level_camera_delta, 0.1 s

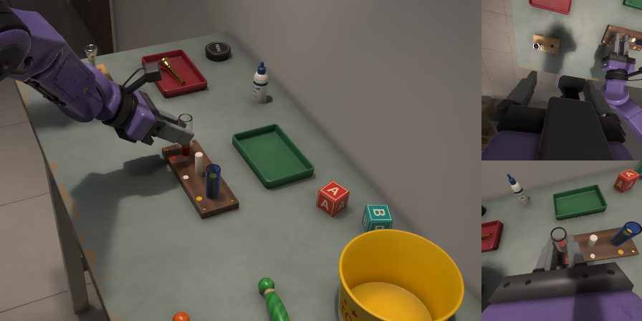R -71 692 902, 72 60 35, 44 0 -90, 24. L -244 475 1041, 0 100 0, 44 0 -90, 94. Camera 762, 3 64 77, 100 -5 0

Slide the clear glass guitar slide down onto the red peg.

R500507500500500500492 L500499500
